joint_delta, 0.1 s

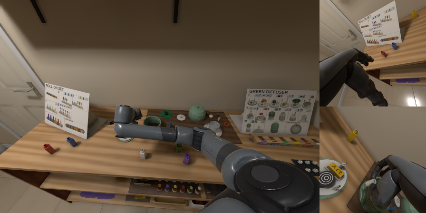R joints 45 30 -53 98 10 -101 72, 616 -114 112, 1 -24 -97, 93 -35 9, 1, tips 17 33 107, 25 57 108, 6 45 64, -14 43 56. L joints -6 57 37 135 67 -99 20, 427 428 292, 0 1 -100, -100 0 0, 96, tips 17 13 122, 29 -106 123, 6 -107 125, -18 -107 121. Torso joints 704. Base. Head -25 38. Camera 128 -37 611, 71 -33 -62, -43 -90 0

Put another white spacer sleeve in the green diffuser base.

R544423476417492501518499t501504498i500497498m500500500r500500500 L500500500500501500500500 B500500500 E501500
